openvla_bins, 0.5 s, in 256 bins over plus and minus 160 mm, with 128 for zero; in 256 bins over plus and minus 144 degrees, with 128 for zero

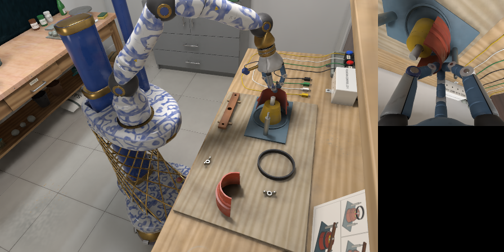R 333 -148 947, 39 73 56, 40 -68 61, 1, tips 0 -10 146, 7 4 145, -6 4 146. Base. Camera 1572, -12 -71 -70

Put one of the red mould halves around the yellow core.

127 138 130 129 128 128 0 128 128 128 128 128 129 128 128 128 128 128 128
